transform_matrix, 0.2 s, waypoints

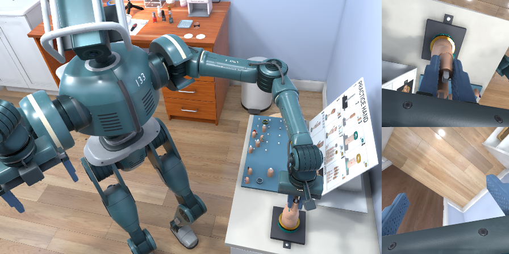R 306 -282 490, 0 0 -100, 0 100 0, 110. L 564 255 199, 0 0 -100, -78 -63 0, 17. Base. Camera 837 -217 1036, -61 36 -70, 59 80 -10
right matrix: -1.000 0.001 0.001 0.306 0.001 1.000 0.001 -0.282 -0.001 0.001 -1.000 0.490; gripper: 0.110
left matrix: 0.631 -0.775 -0.001 0.564 -0.775 -0.631 -0.001 0.255 0.001 0.002 -1.000 0.199; gripper: 0.017
base: 0.000 0.000 0.000

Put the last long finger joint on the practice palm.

left matrix: 0.631 -0.775 -0.001 0.564 -0.775 -0.631 -0.001 0.255 0.001 0.002 -1.000 0.198; gripper: 0.032
